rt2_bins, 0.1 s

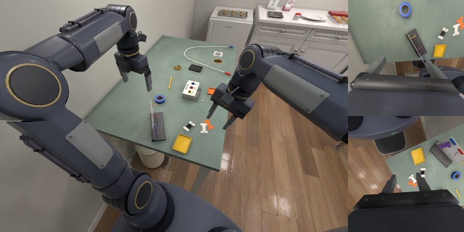R 377 49 224, -13 16 -98, 16 98 14, 54. L 377 394 254, 0 0 -100, 0 -100 0, 110. Camera 39 38 620, 55 30 -78, 48 -88 0

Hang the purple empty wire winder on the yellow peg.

0 128 137 122 134 138 120 172 128 128 128 128 128 128 0
